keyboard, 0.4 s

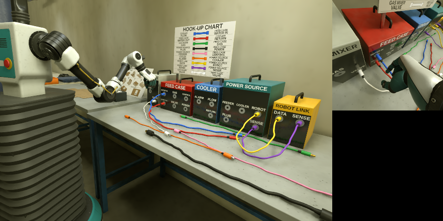R -107 208 1292, -8 93 36, 97 16 -21, 13, tips 15 27 125, 15 67 125, 6 44 74, -10 41 66, -22 39 60. Base. Camera 377, 1 28 96, 100 -3 0

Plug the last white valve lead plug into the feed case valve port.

> d2 f1 s1 x1 B -49 -54 -5.1
